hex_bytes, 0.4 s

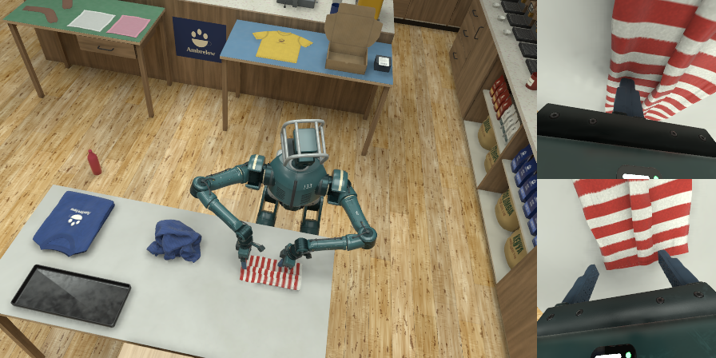R 24 1776 1043, 9 100 -3, -19 -1 -98, 93. L 190 1802 1030, -38 92 6, -17 0 -99, 0. Base. Camera 2618, 5 75 66, 100 -7 0

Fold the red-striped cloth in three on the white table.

80B8368078046EF7FF000800800800800800800FFF800800800
